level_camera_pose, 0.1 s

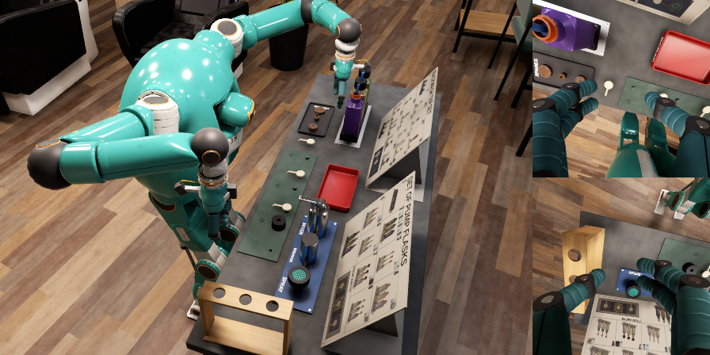R -106 774 658, 0 100 0, 5 0 100, 36, tips 0 -27 145, 12 26 147, -12 26 147. L 243 817 1255, 1 100 4, -10 4 -99, 54, tips 0 36 145, 12 -35 147, -12 -35 147. Base. Camera 1866, 0 69 73, 100 0 0
R474693415500600500505500600036t500500500i500500500m500500500 L561704564501600504490504401054t500500500i500500500m500500500 B500500500

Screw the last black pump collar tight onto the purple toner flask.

L555707553499600504519504402054t500499501
